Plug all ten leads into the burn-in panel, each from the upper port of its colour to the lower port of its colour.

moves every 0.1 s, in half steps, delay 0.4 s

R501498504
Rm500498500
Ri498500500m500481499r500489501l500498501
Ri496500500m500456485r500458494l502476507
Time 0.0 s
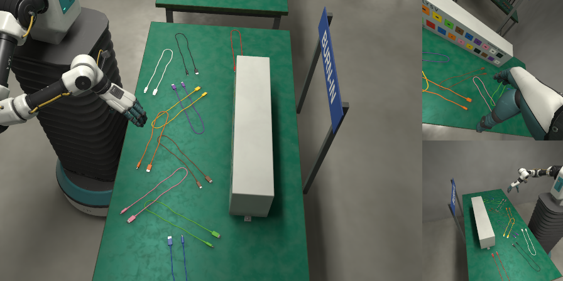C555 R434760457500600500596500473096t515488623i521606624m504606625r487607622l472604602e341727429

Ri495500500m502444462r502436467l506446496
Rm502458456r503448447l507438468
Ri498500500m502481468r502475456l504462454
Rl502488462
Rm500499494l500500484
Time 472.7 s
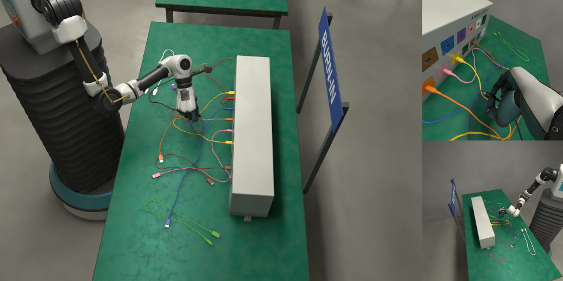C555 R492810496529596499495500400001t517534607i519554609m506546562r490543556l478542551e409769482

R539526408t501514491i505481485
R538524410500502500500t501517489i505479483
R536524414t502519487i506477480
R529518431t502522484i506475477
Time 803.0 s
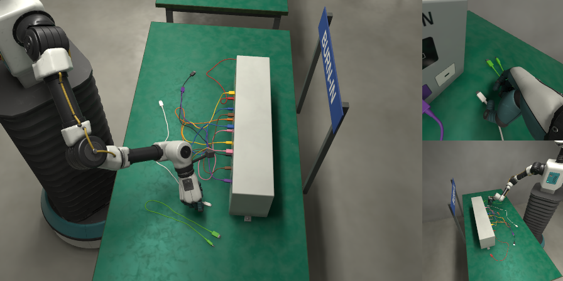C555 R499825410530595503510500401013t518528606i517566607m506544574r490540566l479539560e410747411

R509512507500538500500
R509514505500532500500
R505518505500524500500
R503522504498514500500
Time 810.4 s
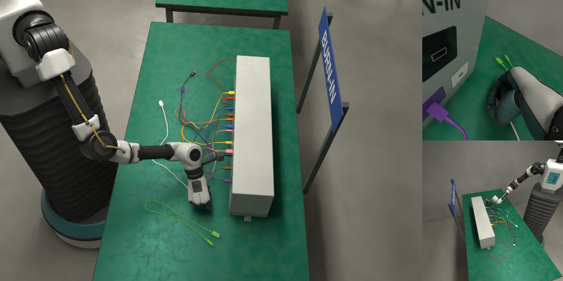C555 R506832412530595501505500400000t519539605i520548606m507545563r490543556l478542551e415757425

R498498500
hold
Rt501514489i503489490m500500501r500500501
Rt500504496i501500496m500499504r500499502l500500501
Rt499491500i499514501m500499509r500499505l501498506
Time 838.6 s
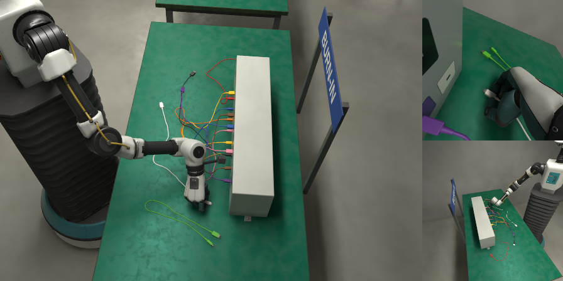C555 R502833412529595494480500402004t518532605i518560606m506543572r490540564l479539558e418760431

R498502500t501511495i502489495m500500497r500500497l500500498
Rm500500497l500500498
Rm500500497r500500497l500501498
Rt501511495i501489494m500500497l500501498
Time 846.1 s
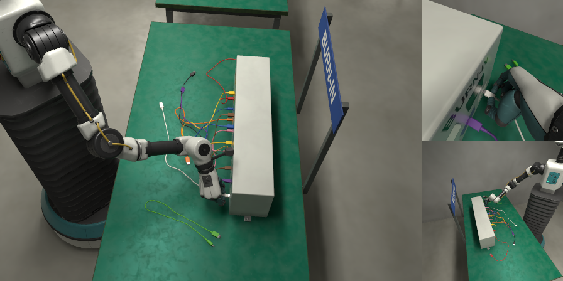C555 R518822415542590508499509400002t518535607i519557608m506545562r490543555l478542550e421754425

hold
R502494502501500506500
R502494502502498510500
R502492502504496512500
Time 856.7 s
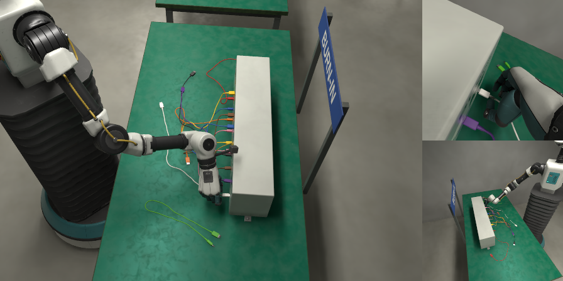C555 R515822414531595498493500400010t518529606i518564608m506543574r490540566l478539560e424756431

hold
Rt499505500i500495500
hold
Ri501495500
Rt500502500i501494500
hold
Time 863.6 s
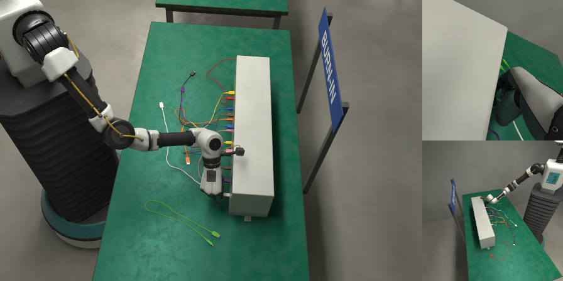C555 R516821415526597499484503401000t516538606i519552609m507545562r490543556l478542551e429755435

R511492504506504499500
R511492504503502495500
R511494504501500494500
hold
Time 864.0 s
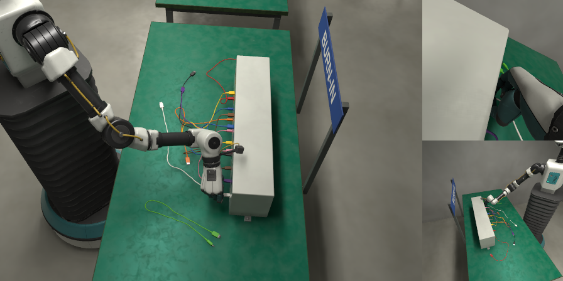C555 R516821414525597494488497401000t516538606i519552609m507545562r490543556l478542551e429756437

R511492504
hold
hold
R513492506500502500500
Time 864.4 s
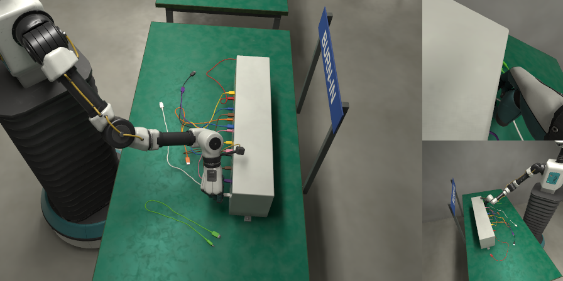C555 R516821414525597496486500401000t516538606i519552609m507545562r490543556l478542551e429756437

R515490506500504502500
R515492506500500498500
R517494503499494494500
hold
R517490503500500498500
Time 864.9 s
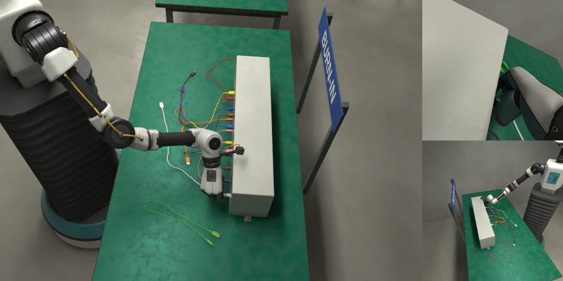C555 R516821414525597496486500401000t516538606i519552609m507545562r490543556l478542551e429756437

R517490505
hold
hold
R511492504
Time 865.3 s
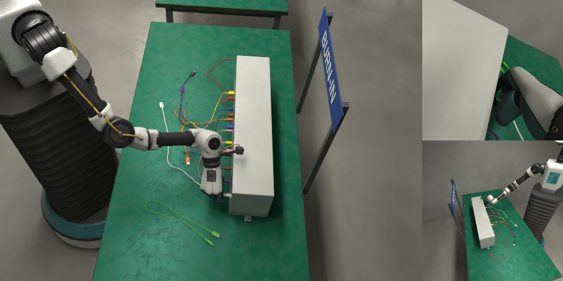C555 R516821414526597496487499401000t516538606i519552609m507545562r490543556l478542551e429756437

R507494503
R502496502
R498496502
R496496503
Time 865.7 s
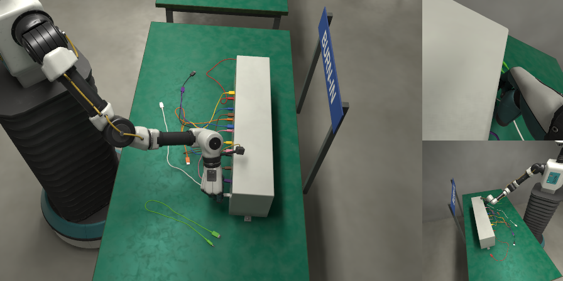C555 R516821414525597495485499401000t516538606i519552609m507545562r490543556l478542551e429756438

R494496503
hold
hold
hold
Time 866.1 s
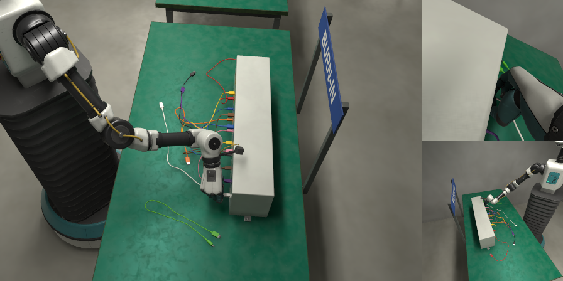C555 R516821414526596496486499401000t516538606i519552609m507545562r490543556l478542551e428756436

Rt503519488i504483486m500500501r500500501
Rt502509495i502494493m500498503r500499504l501499503
Rt501496499i499508498m500498509r500498509l501498507
R496496501t500491501i498513499m500497509r500499506l500498505
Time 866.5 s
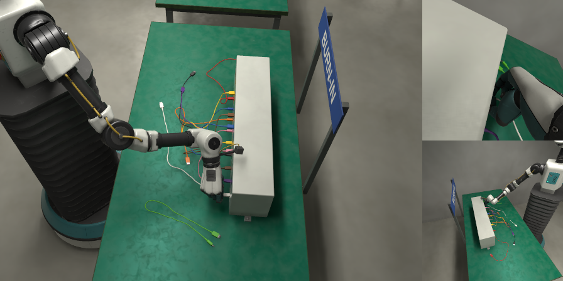C555 R516821414526596496486499401000t517537606i519552609m507545562r490543556l478542551e428756435

Rt500489502i497513500m500499507
Rt500493501i498508501m499501504r500500502l500500502
Rt500498499i499502500
hold
R496492501500498498500i500499500r500499501l501500501
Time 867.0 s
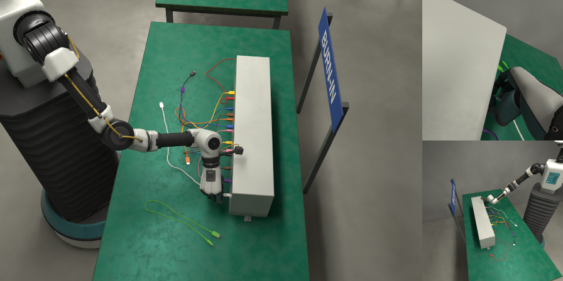C555 R516822414526597496486499401000t518535606i519558607m507543570r490541563l479540557e428756435

R488482502499498496500r500499501
R480478501498494490500
R478480501499490482500r500500501
R480488501499488480500
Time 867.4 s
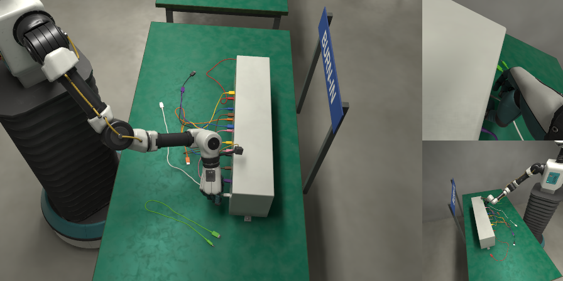C555 R516821414526597496486499401011t518528606i517566607m506543574r490541565l478540559e428756435

R484492502499490482500
R490494504498494488500
hold
hold
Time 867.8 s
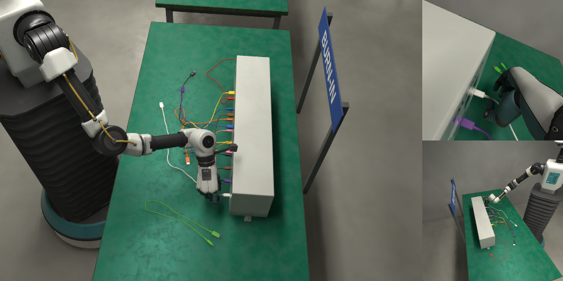C555 R513818414533594496490500401011t518528606i517565608m506543574r490540566l479539559e422754427

hold
hold
R490486516500490500500i500501500
R481472533500480502500t500499500
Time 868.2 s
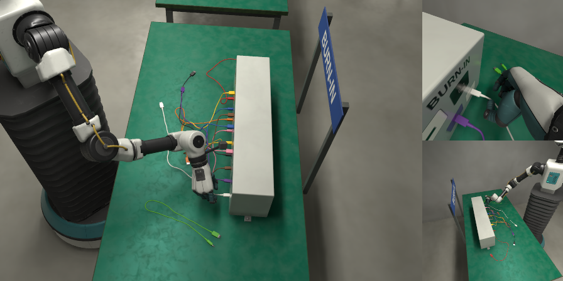C555 R511818415541591497495500400011t518528606i517565608m506543574r490540566l479539559e417753421

R471458549500470502500
R466452558500464502500t500498500i500501500
R463454564498460502500
R464460566499460504500t500498500i500502500
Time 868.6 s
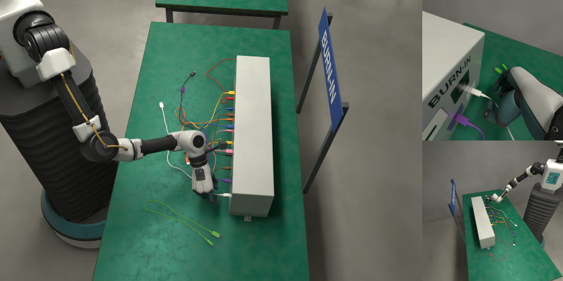C555 R511817416541591498497500400011t518528606i517566608m506543574r490540566l479539559e417752420

R464468568499460504500
R466476568500460502500
R466482568500460502500
R466486568498460502500
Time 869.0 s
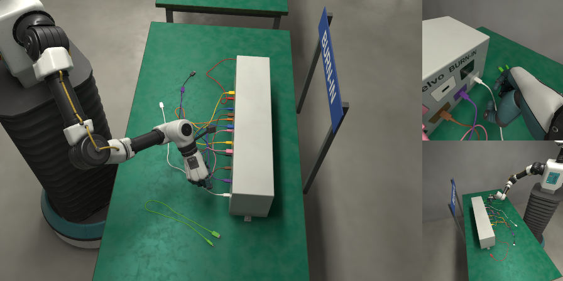C555 R504809427539592507520499402014t518527606i518567608m506543574r490540566l479539559e413743409

R464492568498460502500
R466496566498460502500
R466498568498460502500
R466500568498460502500
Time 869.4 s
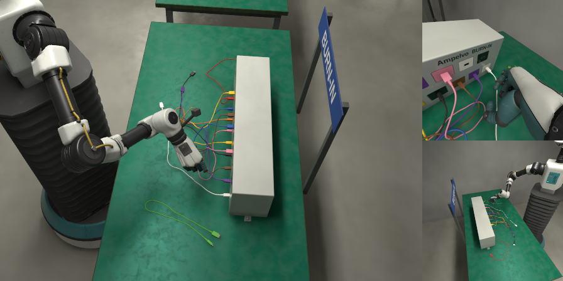C555 R497804440534592517547499412015t518526606i517569608m506543574r490540566l479539559e412735403

R466502570498460502500
R466504568498460502500
R466508570498460502500
R464512570498460502500
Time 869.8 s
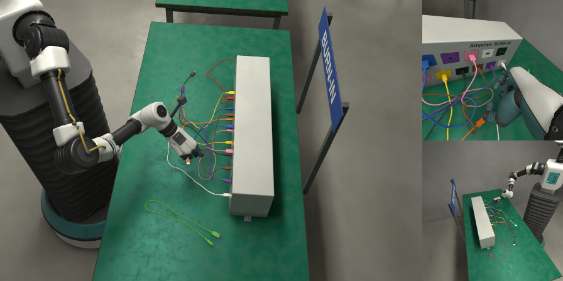C555 R489803454527593524570499428016t518526606i517569608m506543574r490540566l479539559e406739403

R464514570498460502500
R466516570498458502500
R466522570498458500500
R466528568498460500500
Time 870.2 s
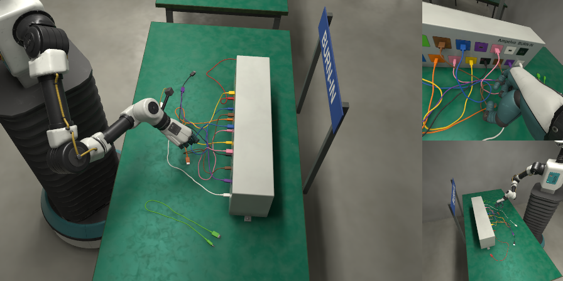C555 R483804466519594528585499447016t518526606i517569608m506543574r490540566l479539559e397748407

R466536568498460500500
R466542570498460502500
R464548570498460500500
R466550566498462500500
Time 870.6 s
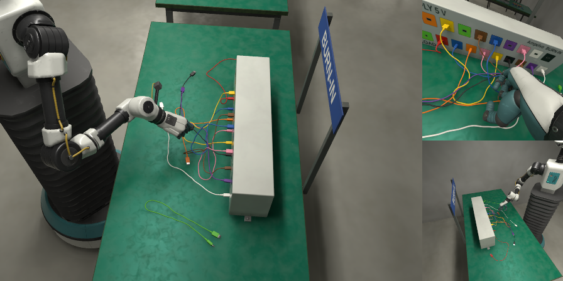C555 R475808481508595531597499477016t518526606i517569608m506543574r490540566l479539559e387759417

R472544555498468500500
R482530539498476500500
R489516522
hold
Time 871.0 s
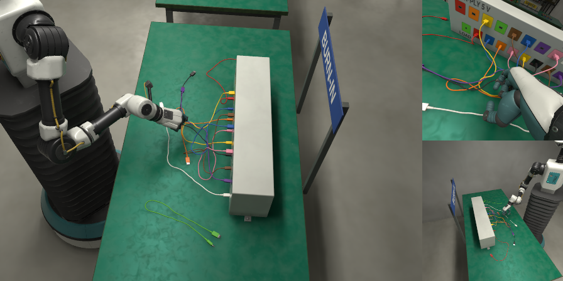C555 R468815493500595531600499501016t518526606i517569608m506543574r490540566l479539559e378768431

hold
hold
B501504500
R500498502500498500500 B504517501
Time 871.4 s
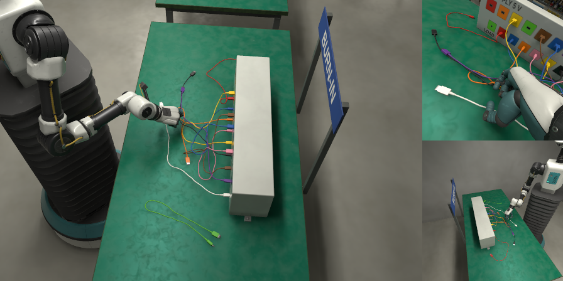C555 R463824503494596529598499521016t518526606i517569608m506543574r490540566l479539559e375771440

B507531502
B508539502
B508536501
B505523501
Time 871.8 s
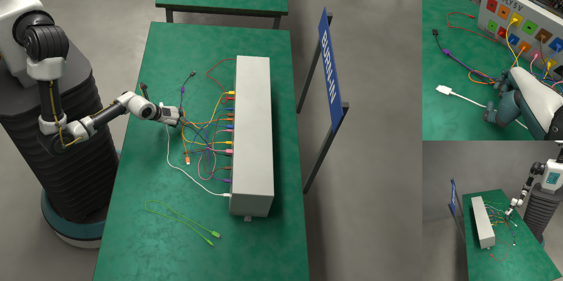C555 R463824503494596529598500521016t518526606i517569608m506543574r490540566l479539559e374772441

R505502491
hold
hold
hold
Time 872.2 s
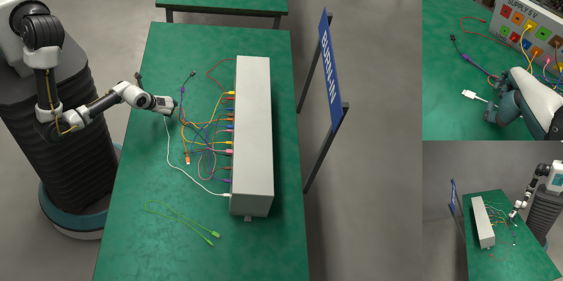C555 R455823519494596528597499522016t518526606i517569608m506543574r490540566l479539559e368772454

hold
hold
hold
hold
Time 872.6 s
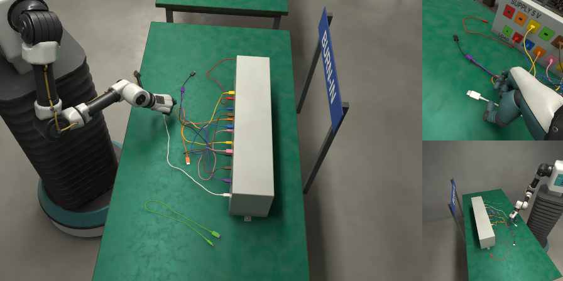C555 R456824518494596529597500523016t518526606i517569608m506543574r490540566l479539559e368771454

hold
hold
hold
R495512521500496500500
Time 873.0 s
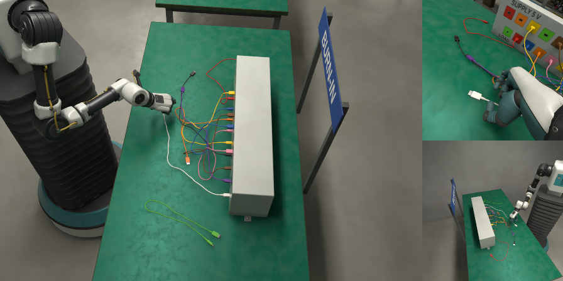C555 R455824519494596529597499523016t518526606i517569608m506543574r490540566l479539559e367772455

R489526536500494500500
R489534538500494500500
R494532525500494500500
R498530512
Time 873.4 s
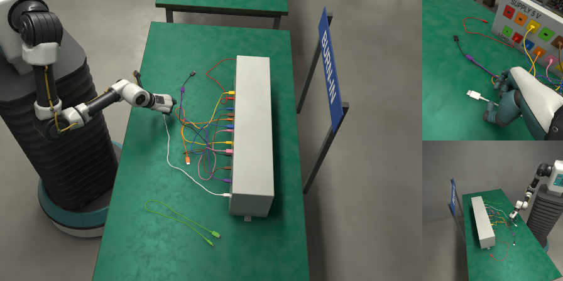C555 R455824519494596529597499523016t518526606i517569608m506543574r490540566l479539559e367771455

R499526504
R498514502
Rt499500501
hold
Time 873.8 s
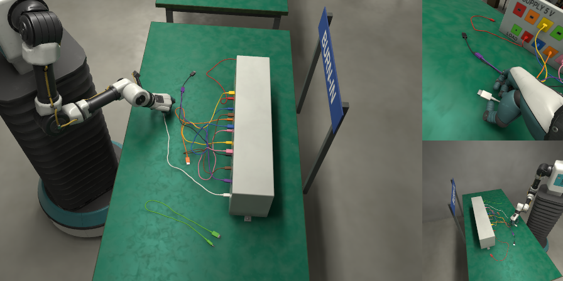C555 R453830525493596529596500527016t518526606i517569608m506543574r490540566l479539559e366774462

Ri499500501
hold
Rt500504501i500496501
hold
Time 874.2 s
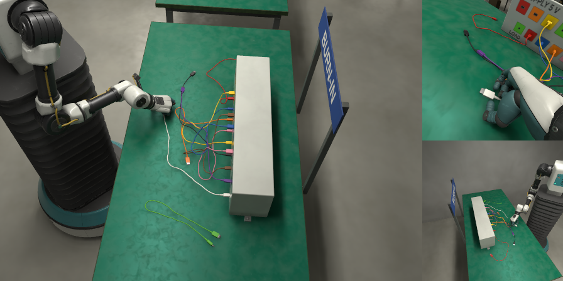C555 R453833525493595529596499527015t518526606i518568607m506543574r490540566l479539559e366774464

R498508500i500495500
Rt500503500i501495500
Ri501495500
Rt499498500i500495500
Rt499497501i500495501
hold
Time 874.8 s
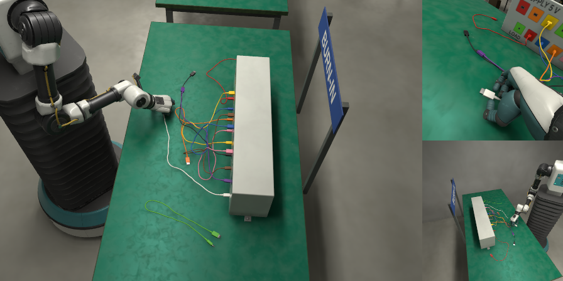C555 R453833525493595529596499527011t518528606i517565608m506543574r490540566l479539559e366774464

Ri500496501
Ri500495500
hold
Ri501495500
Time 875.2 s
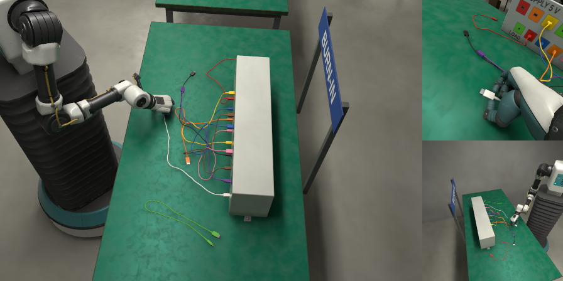C555 R454833526493595529596499527009t518528605i518560607m506543574r490540566l479539559e366774464

Rt500503499i501497498
Rt500511496i502490494m500500498r500500497l500500498
Rt501519492i503485489m500500497
R496506499498500502500t502519491i504482487r500500497l501500497
R498500500m500500497r500500497
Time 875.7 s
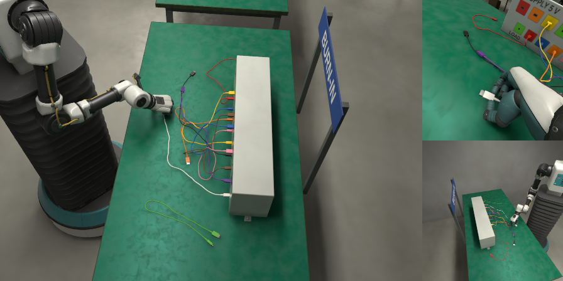C555 R454833526493595529596499527008t518527606i519556608m506543574r490540566l479539559e366774464

R500486500t501517490m500500497r500500497l501500498
R503468495500504500500m500500497r500500497l500500498
R508448489500508500500t500515491i504481487m500500497r500500497l500500498
R514444474500518500500t499510493i503485490m500500497l500500498
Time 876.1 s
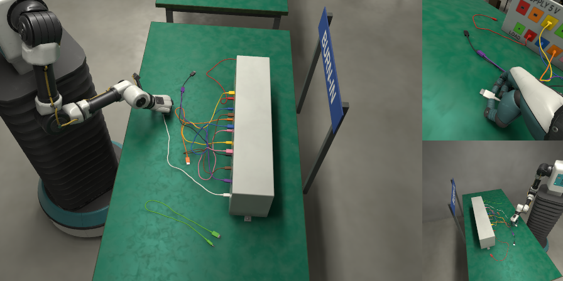C555 R453833525493595529596499527005t518531606i519558608m506543571r490540563l479540557e366774463

R526448456498528500500t498505496i502489493m500500497r500501497l500501498
R534456440498536500500m500500497l500501498
R539460438500540500500m501500497l500501498
R540464440500540500500t499507495i503487492m500501498r500501499
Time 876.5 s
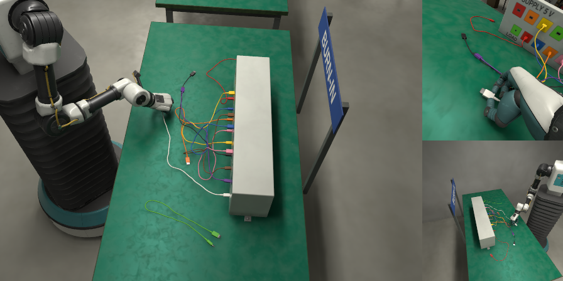C555 R454828524493595529597500525004t519532607i518558609m506543568r490540560l479540554e366773461

R538468440498540500500t499506495r500501499l500501499
R536470440498538500500t499507495m500501499
R536474440498538500500t499506495r499501499
R538476440498538498500t499504496i502488493
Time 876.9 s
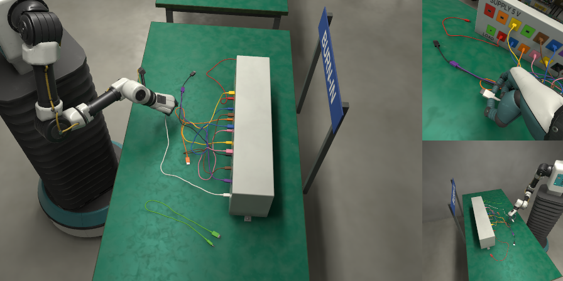C555 R460818513499595530600500502004t518532607i518558609m506544564r490541557l479541552e370770452

R538478440498540498500r499501499
R538480440500540500500
R538482440500540500500
R538482440498538500500
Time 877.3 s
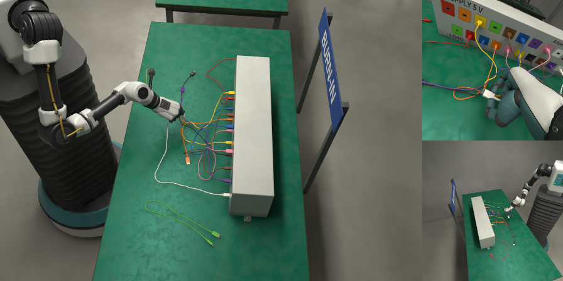C555 R468812500507596529597500475005t518532607i518558609m506545562r490542556l478542551e378765442

R538482440498540500500
R538484442498540500500
R538486442498538500500
R538486440498538500500
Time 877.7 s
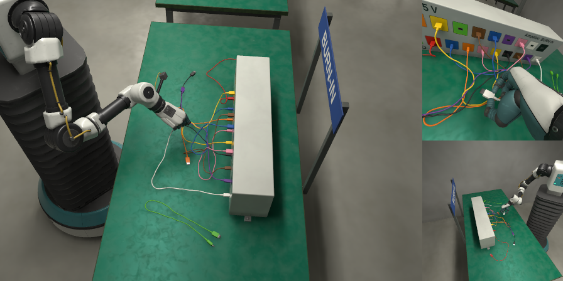C555 R476809487515595526587500450005t519532607i518558609m507545562r490543556l478542551e387759434

R538486440500538500500
R538488440500540500500
R536490442498540500500
R536494442498538500500
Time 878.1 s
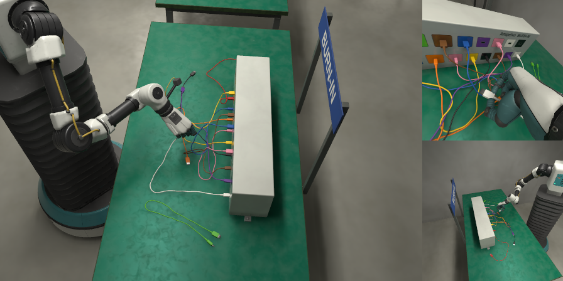C555 R483806476520596521572500430005t519532607i518558609m507545562r490543556l478542551e396753429

R536496442498538500500
R538498440498538500500
R538500442500540500500
R538504442500538500500
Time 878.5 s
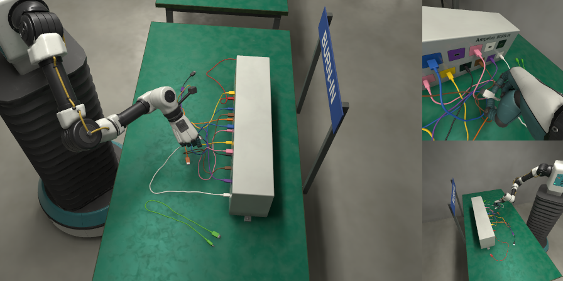C555 R492804461526596514547501412005t519532607i518558609m507545562r490543556l478542551e405747427

R536506442498538500500t498504496
R531508449498534500500
R525504462498526500500t498506495i503487492
R515500478500516500500t499508494i503486490
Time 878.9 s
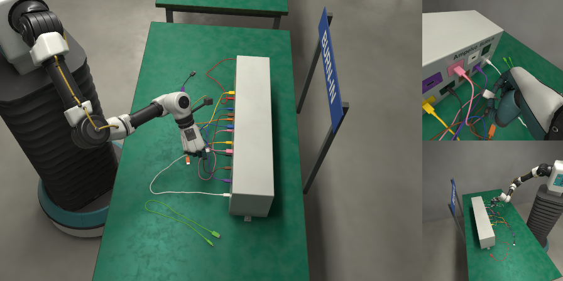C555 R500804449528596507522501402005t519532607i518558609m507545562r490543556l478542551e411747431

R505498491500508500500t499504496i503488493r500501500
hold
hold
Ri498489493
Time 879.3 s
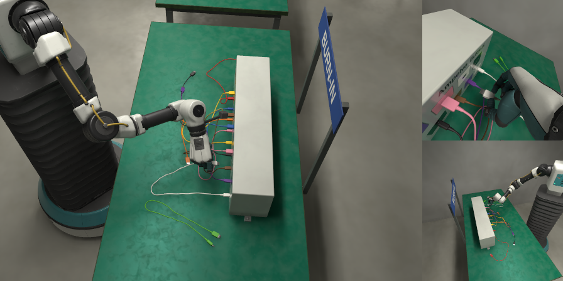C555 R507806438528596500499500400005t518532607i518558609m507545562r490543556l478542551e417749438

hold
hold
hold
R508496501499504494500
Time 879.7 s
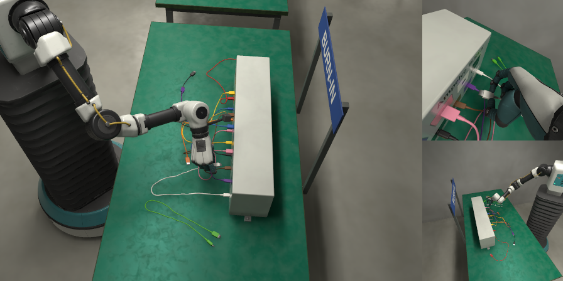C555 R508807436528596499495500400004t517532606i524558609m507545562r490543556l478542551e418750439

R518494501500508488500
R527494502499510482500
R529492502499510482500t501503497i500489493
R527494502501510482500
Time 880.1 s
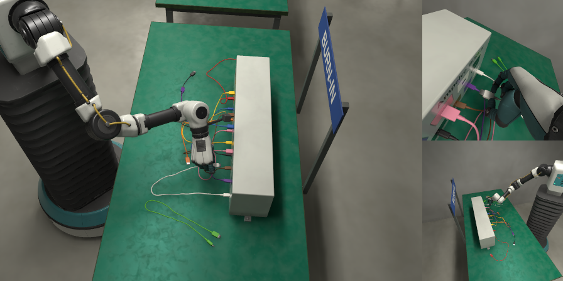C555 R508807436528596499495500400004t517532606i520558609m507545562r490543556l478542551e418750439

R524492500502510484500i501490494
R516496502501506490500
R510496501
R504496499500500498500
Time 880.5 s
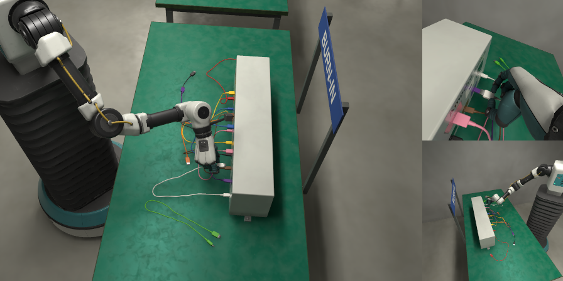C555 R513806436538593497489501401005t517532607i519558609m507545562r490543556l478542551e419752443

hold
hold
hold
hold
